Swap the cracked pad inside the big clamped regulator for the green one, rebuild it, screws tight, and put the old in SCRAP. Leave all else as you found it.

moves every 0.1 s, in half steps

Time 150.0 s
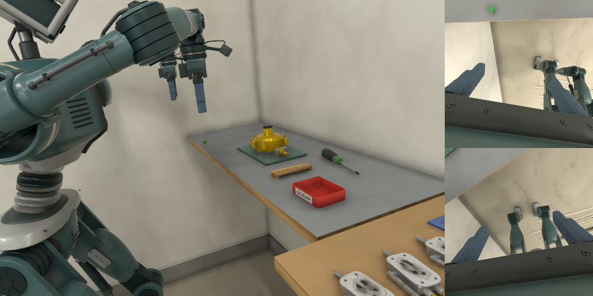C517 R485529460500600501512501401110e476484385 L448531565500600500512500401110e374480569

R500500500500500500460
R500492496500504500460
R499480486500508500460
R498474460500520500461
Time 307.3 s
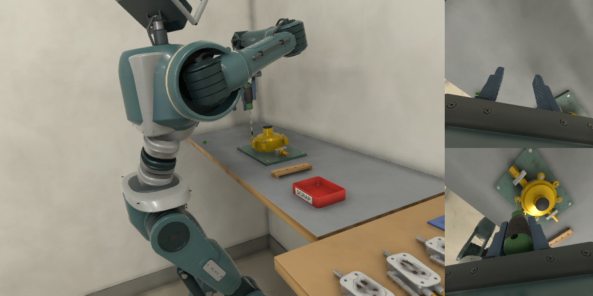C517 R523540545501600498599498484032e551490477 L515560618500600500585500447050e441509606

R500484500 L503488488500498500470
R502470493500504500500 L505478471
R512464467500514500500 L512474434500496500500
R526466439500524500500e534472443 L519478401500494500500e516488500
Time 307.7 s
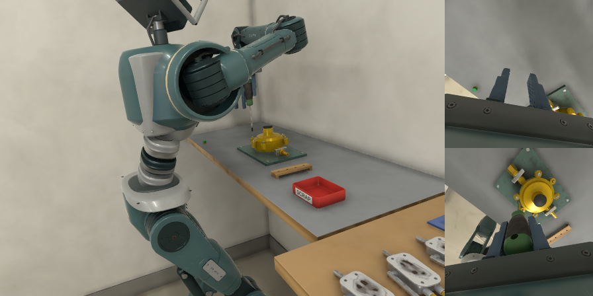C517 R524535542501600498598498479032e552487474 L516556611500600500586500449027e442508606

R541472407500534500500 L523484377500494500500
R548478383500540500500 L521492369498494501500
R550484376500538500500 L522500366497494500500
R552488375500534500500 L523504365497494500500e564498490
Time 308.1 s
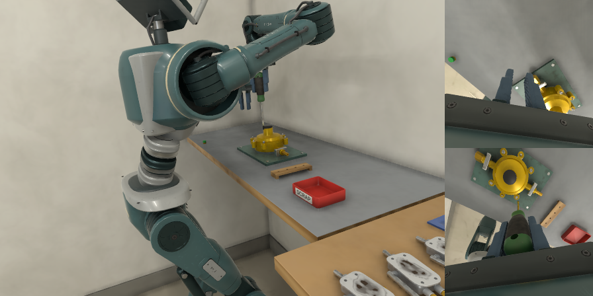C517 R532530523501600498590499457032e563484452 L521554587500600501588501452020e450507606

R550492376498532501500 L523508367e573494486
R551494374498530501500 L523510367500496500500e585498479
R552496372498528501500 L523514367500494500500e593502470
R552500372499528498500 L523520367497494500500e596500460
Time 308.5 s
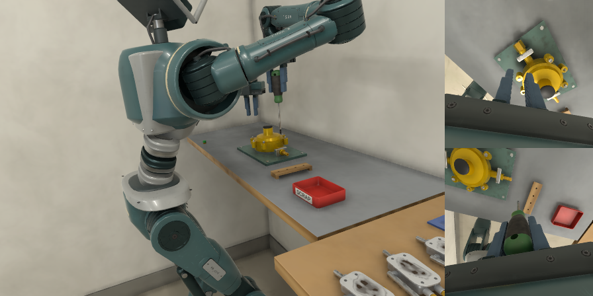C517 R545528492500600499576499435032e568485422 L526557554500600501590500456020e468506601

R553502374499528498500e481524362 L522524370497494500500e594506451
R552500375498528501500e469522364 L520526380497494500500e593512447
R552502375498528501500e458528373 L516532401499494498500
R552506375498528501500e447542378 L510536429500494500500
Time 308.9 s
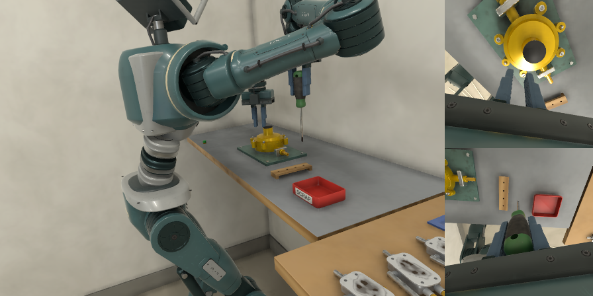C517 R556529465499600498561499420032e561492393 L531563529500600501592500460020e488509590

R552506375500530500500e436542387 L507526461
R552508375499530498500e431542399 L503516488
R552512375497534500500e430538418 L502506499
R551516378498536501500 L500502500
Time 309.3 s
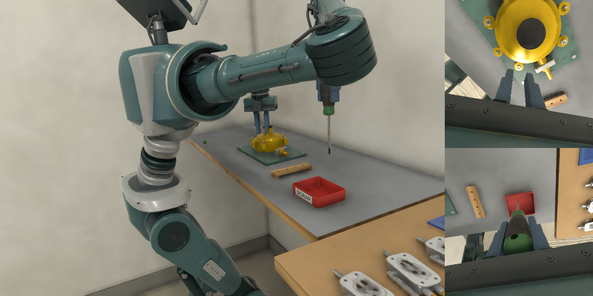C517 R567531438499600499540499409032e547501371 L532567524500600501592500461020e492511587

R547520392500536500500
R539524411499534498500
R525524442497522500500
R514522469497512500500
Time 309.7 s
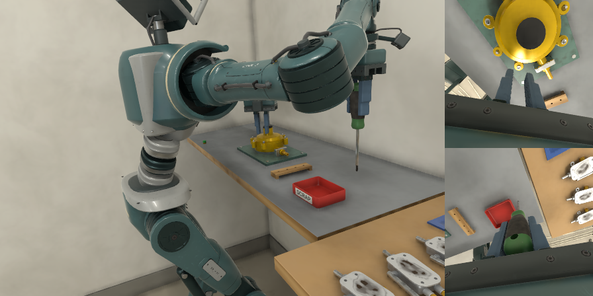C517 R575536419499600499518499402032e535507362 L532567524500600500592500461020e492511587

R506512488
hold
hold
L501514502
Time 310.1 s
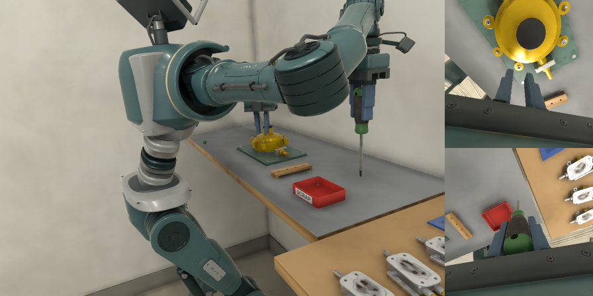C517 R576537418499600498516498401032e534507361 L532567524500600500592500461020e492511587

L501526502
L500532500498500501500
L500528500
L500526500
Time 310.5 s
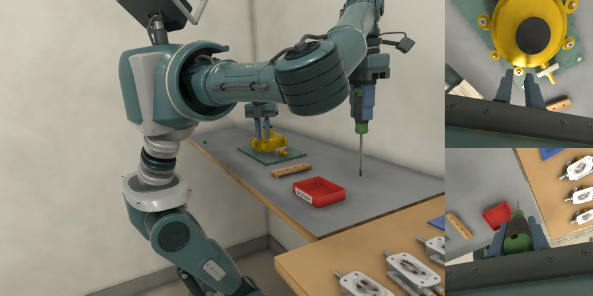C517 R576537418499600498516498401032e535507361 L532573524500600500592500461020e491514587

L500522500
L500512500
hold
hold
L498500501500500500480
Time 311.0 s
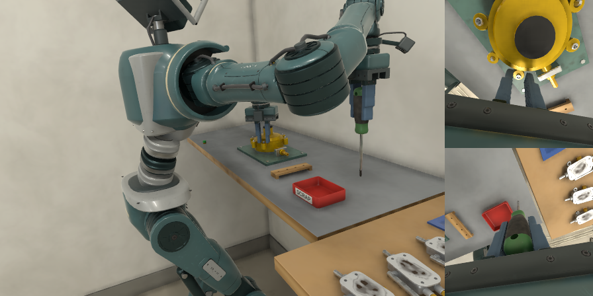C517 R576537418499600498516498401032e535507361 L532576524500600500592500461020e491516587

hold
L500500500
hold
hold
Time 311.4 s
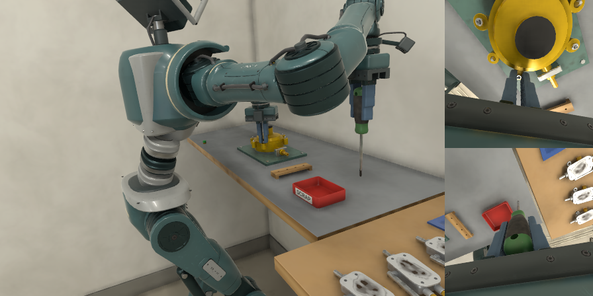C517 R576537418499600498516498401032e535507361 L532576524500600500592500461008e491516587

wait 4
L500498500
hold
L500496500
L500494500
hold
L500492500
L500484500
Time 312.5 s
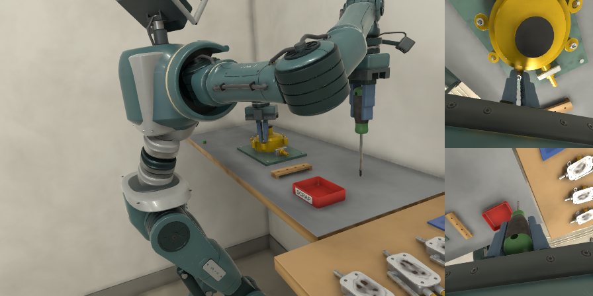C517 R576537418499600498516498401032e535507361 L532574524500600500592500461008e491515587

L500478500
L503470495
L510468484
R502500499 L528474455
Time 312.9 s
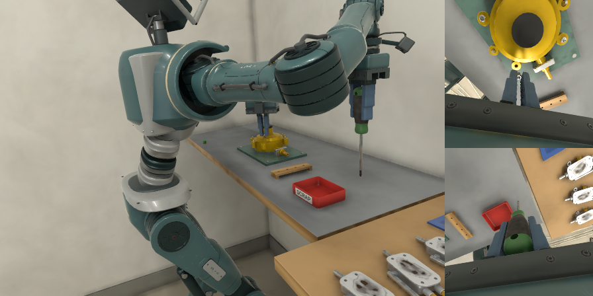C517 R576537418499600498516498401032e535507361 L534568522500600500592500461008e493512586

L547482427
L557494411e570490417
L561508409
L559520410
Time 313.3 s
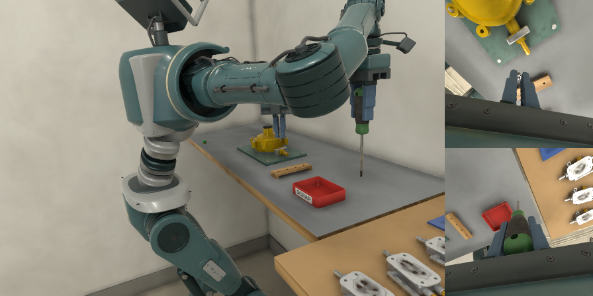C517 R576537418499600498516498401032e535508361 L546568503499600500592501461008e506511569

L557528411
L552538421
L545544434500500497500
L529540459
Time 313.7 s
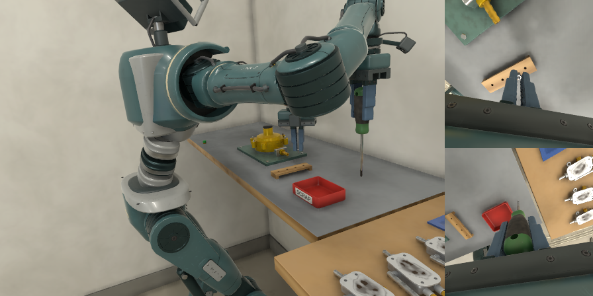C517 R576537418499600498516498401032e535508361 L556576487499600501592501461008e515516550

L512532480
L503518495
hold
hold
L500502500
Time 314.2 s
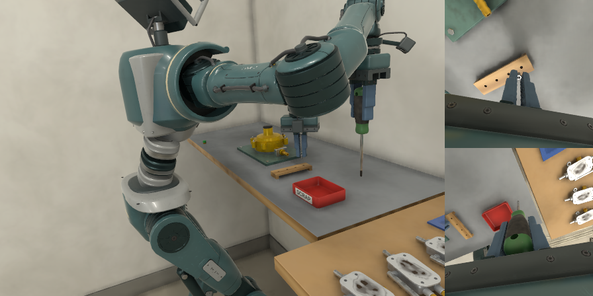C517 R576537418499600498516498401032e535508361 L557579485500600500592500461008e515518547

hold
L504510502
L508518501
L507524499
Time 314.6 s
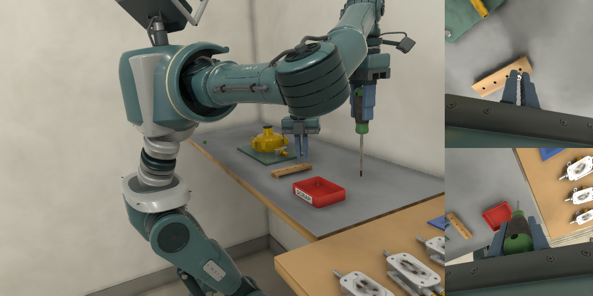C517 R576537418499600498516498401032e535508361 L558581486500600500592500461008e515519546

L503526500e501506494
L501524502
L500520500
L500512500
